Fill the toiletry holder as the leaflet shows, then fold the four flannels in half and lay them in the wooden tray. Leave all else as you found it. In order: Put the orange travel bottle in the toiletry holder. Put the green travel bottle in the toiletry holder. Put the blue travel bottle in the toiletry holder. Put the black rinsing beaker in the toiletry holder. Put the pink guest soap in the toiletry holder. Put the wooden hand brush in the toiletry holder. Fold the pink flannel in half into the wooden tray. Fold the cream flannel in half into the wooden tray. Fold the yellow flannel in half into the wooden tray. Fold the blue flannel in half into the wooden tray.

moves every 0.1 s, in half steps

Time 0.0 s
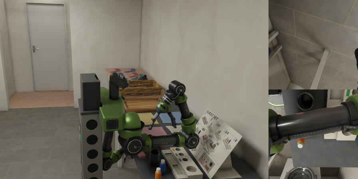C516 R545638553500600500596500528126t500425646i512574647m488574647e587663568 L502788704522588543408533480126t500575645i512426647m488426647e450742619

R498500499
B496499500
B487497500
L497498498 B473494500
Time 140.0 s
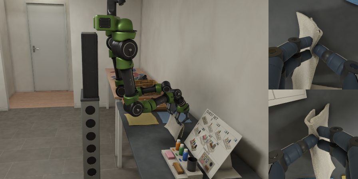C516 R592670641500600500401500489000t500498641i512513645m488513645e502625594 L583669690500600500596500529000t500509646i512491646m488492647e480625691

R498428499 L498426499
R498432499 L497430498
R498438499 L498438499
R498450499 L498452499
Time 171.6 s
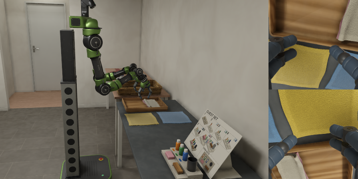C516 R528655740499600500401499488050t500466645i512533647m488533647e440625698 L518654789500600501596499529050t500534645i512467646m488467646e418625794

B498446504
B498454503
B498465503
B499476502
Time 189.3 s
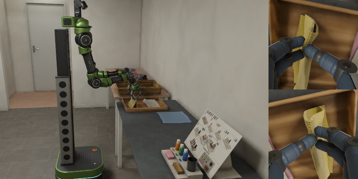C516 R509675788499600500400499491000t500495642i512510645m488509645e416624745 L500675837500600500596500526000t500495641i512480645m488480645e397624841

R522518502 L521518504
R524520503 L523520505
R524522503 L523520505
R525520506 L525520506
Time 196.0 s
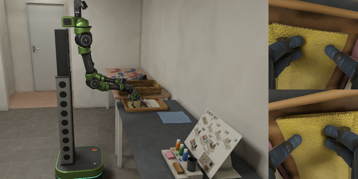C516 R515696789524597505403525492034t500474646i512524646m488524646e411625743 L506696838525597505593474525033t500526646i512476647m488476647e392626841

R485500498 L486500496i500497501
R486500496 L486500496
R486500496 L485500498i500497500m500498500
R488500497 L487500499
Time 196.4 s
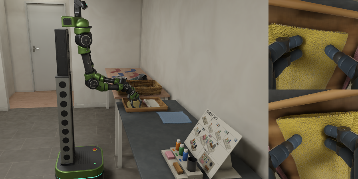C516 R513696789524597505403525492034t500474646i512525647m488525647e409626742 L504696838525597505593474525034t500526646i512475647m488476647e390626841

L491500499m500497500
Rm500502500
Li500498501
Ri500503500
hold
R498498499t500496500i500507500m500506500 L498498499t500504500i500494501m500494501
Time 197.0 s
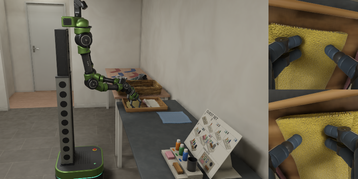C516 R511696788524597505403525492034t500474646i512525646m488525647e409626742 L503697838525597505593474525035t500526646i512475647m488475646e389626841

R498492499t500492500i500512500m500511500 L498492499t500508499i500489500m500489500
R498484499499500502500i500513500m500512500 L498484499499500502500t500507500i500488500m500488500
R500472500500500504500i500511500m500510500 L498474499500500504500i500489500m500490500
R500462500500500504500m500505500 L500464500499500506500m500493500
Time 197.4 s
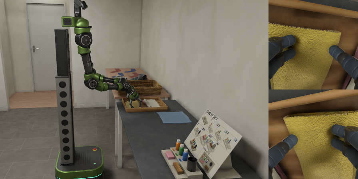C516 R511695788523597504403524492053t500466646i512537646m488536647e408626742 L502695838524597505593475525052t500534646i512464647m488464647e389626841

R502456501499500506500i500499500m500498500 L500456500499500506500i500501500m500501500
R500454500499500506500i500495500m500496500 L500454500499500506500i500504500m500504500
R502450501498500508500m500496500 L500450500499500506500i500505500m500505500
R503446499499500509500i500496500 L503444499499500509500
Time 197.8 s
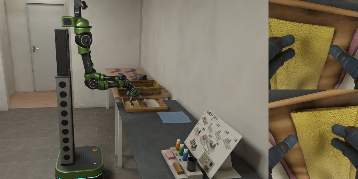C516 R512687788520598504402520492052t500466646i512535646m488534647e409626742 L503687838521598504594479526052t500534646i512465647m488465647e389626841

R504434500498500511500 L503434499498500511500
R504424500499500513500 L504424500498500515500
R506416501498500515500 L504418500498500515500
R506414501497500517500 L506412501497500517500
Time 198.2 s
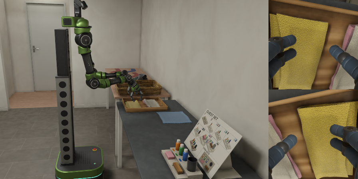C516 R512675788513599503401513492050t500466646i512533646m488534647e412625743 L503676838514599503596486526050t500534646i512466647m488466647e393625841

R506414501495500516500 L504414500497500517500
R506416501496500514500 L504414500498500515500
R504424500497500512500 L503424499499500513500
R503434499497500512500 L503434499498500511500
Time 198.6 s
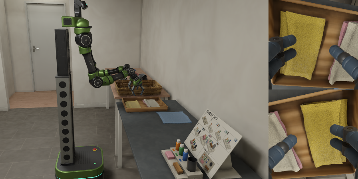C516 R514662789504600501400504492050t500466646i512533646m488534647e419623747 L504662838505600502596495526050t500534646i512466647m488467647e400624841

R503450499498500511500 L503450499498500508500
R500466500 L500466500499500506500
R500480500 L500480500500500504500
hold
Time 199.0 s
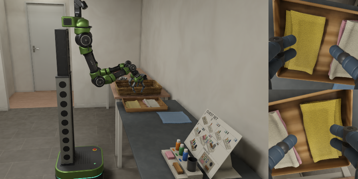C516 R514655789499600500400500492050t500466646i512533646m488534647e423622748 L505655838501600501597499526050t500534646i512466647m488467647e404623840

hold
hold
hold
B504496500
B510489499
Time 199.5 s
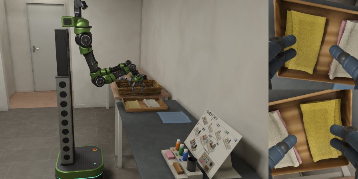C516 R514654788500600500400500492050t500466646i512533646m488534647e423622748 L505655838500600501597500526050t500534646i512466647m488467647e405623840

B518480499
B525473498
B531465498
B537459497
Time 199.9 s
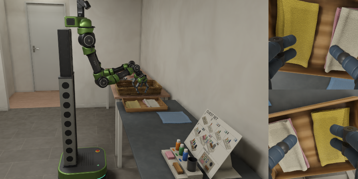C516 R525654779500600500400500492050t500466646i512533646m488534647e434622739 L516655829500600501597499526050t500534646i512466647m488467647e417622831

B541454497
B545451496
B546448496
B548447496
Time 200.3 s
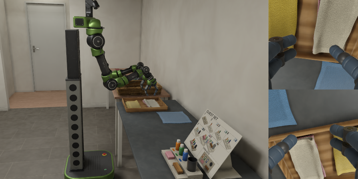C516 R544655764499600500400500493050t500466646i512533646m488534647e455622722 L535655813500600501597500525050t500534646i512466647m488467647e438622814

B548447496
B547449496
B544451496
B540456497
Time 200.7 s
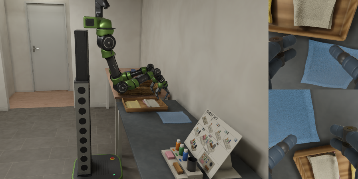C516 R569655741499600500400499494050t500466646i512533646m488534647e476622704 L561655791500600501597500524050t500534646i512466647m488467647e461623796

B535461497
B529467498
B523474498
B517482499
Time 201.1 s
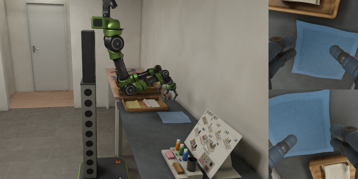C516 R584655728499600500400499495050t500466646i512533646m488534647e491622691 L576655777500600501597500523050t500534646i512466647m488467647e475623784

B509490499
hold
hold
hold
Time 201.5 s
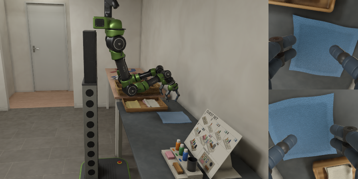C516 R586655726499600500400499495050t500466646i512533646m488534647e493622689 L578655775500600501597500523050t500534646i512466647m488467647e478623781

hold
hold
hold
hold
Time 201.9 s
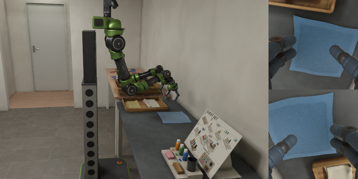C516 R586655726499600500400499495050t500466646i512533646m488534647e493622689 L578655775500600501597500523050t500534646i512466647m488467647e478623781

hold
hold
R500504500 L500504500
R504514498 L506514499
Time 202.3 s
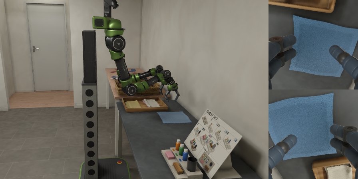C516 R586655726500600500400500495050t500466646i512533646m488534647e493622689 L578655775500600501597500523050t500534646i512466647m488467647e478623781

R512528496 L514528497
R518542494 L519540495
R523554493 L525554494
R526564492500502500500 L528564493500502500500
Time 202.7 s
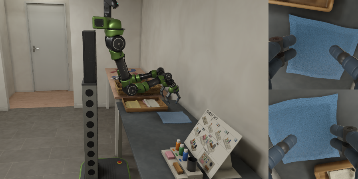C516 R589661725499600500400499495050t500466646i512533646m488534647e494622689 L582661775500600501597500523050t500534646i512466647m488467647e480622781

R528568493 L530570493
R529570492 L530570493
R529572492 L532570494
R529572492 L532570494
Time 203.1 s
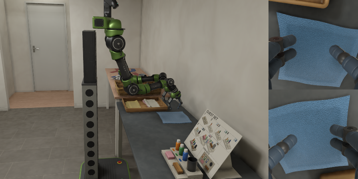C516 R594673724499600500400499496050t500466646i512533646m488534647e497621689 L587673774499600501598500522050t500534646i512466647m488467647e484620780

R529570492501502498500 L530570493499502497500
R529568492 L530568493
R520562494 L522564495
R514556497 L515556498
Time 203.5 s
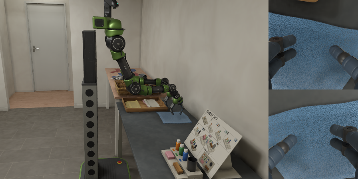C516 R599685723499600500400499497050t500466646i512533646m488534647e502619690 L592685772500600501598500521050t500534646i512466647m488467647e490618780

R506552499 L506552499
R501550498 L503550499
R498544499 L498546499
R497540498 L498538499
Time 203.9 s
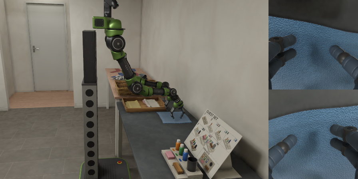C516 R600693722499600500400499497050t500466646i512533646m488534647e504617691 L594693772500600501598500521050t500534646i512466647m488467647e493617779

R498530499 L497528501
R497522501 L497520501
R497514501 L497516501
R497512501 L497514501
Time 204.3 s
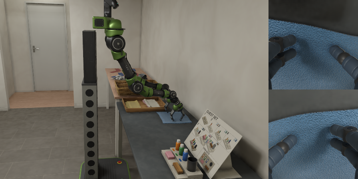C516 R600698722499600500400499497050t500466646i512533646m488534647e505617691 L594698772501600501598499521050t500534646i512466647m488467647e494616779

R498512499 L497512501
R500510500 L498510499
R498508499
L498504499
